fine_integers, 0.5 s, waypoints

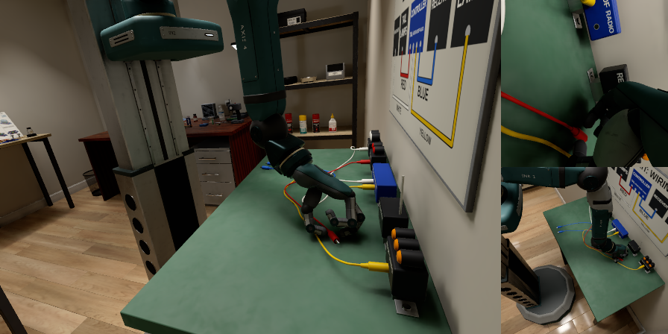R 582 -120 6, 19 -47 -86, 92 39 0, 11, tips 17 29 107, 18 66 108, 6 43 74. Base. Camera 716 -506 298, -58 75 -33, 81 57 -12
58181,-11983,620,14773,22219,-4102,1056,1720,2895,10656,1764,6555,10795,609,4348,7395,0,0,0

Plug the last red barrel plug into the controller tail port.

58264,-11921,-550,14758,22172,-4068,0,1892,4460,9951,2007,5059,10049,612,4337,7054,0,0,-2
